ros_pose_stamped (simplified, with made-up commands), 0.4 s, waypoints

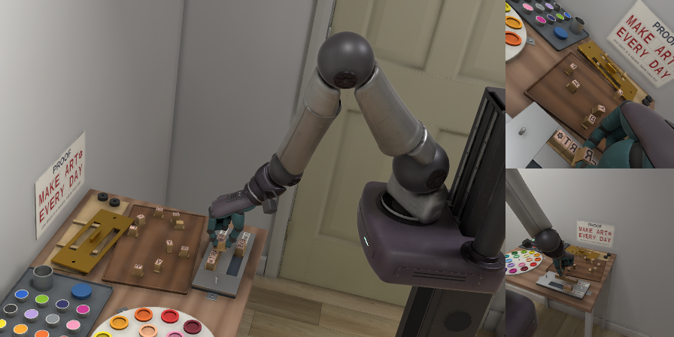R 446 -35 67, 0 0 -100, 100 -6 0, 4, tips 15 33 125, 15 61 126, 6 44 65, -10 41 58, -21 41 53. Base. Camera 533 1216 1005, -9 -86 -51, -99 2 14
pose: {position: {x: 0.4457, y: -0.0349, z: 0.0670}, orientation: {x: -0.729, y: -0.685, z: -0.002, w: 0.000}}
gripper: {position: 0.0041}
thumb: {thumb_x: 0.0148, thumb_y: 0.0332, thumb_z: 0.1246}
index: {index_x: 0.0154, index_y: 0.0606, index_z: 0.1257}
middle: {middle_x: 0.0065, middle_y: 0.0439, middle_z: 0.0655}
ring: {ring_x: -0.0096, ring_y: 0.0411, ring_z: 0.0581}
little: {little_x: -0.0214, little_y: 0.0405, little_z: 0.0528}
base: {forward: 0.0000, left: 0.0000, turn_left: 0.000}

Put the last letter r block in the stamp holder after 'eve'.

pose: {position: {x: 0.4038, y: -0.0494, z: 0.0407}, orientation: {x: -0.778, y: -0.629, z: -0.001, w: 0.000}}
gripper: {position: 0.0000}
thumb: {thumb_x: 0.0157, thumb_y: 0.0416, thumb_z: 0.1225}
index: {index_x: 0.0166, index_y: 0.0525, index_z: 0.1235}
middle: {middle_x: 0.0065, middle_y: 0.0449, middle_z: 0.0645}
ring: {ring_x: -0.0106, ring_y: 0.0421, ring_z: 0.0571}
little: {little_x: -0.0214, little_y: 0.0415, little_z: 0.0518}
base: {forward: 0.0001, left: -0.0001, turn_left: 0.000}
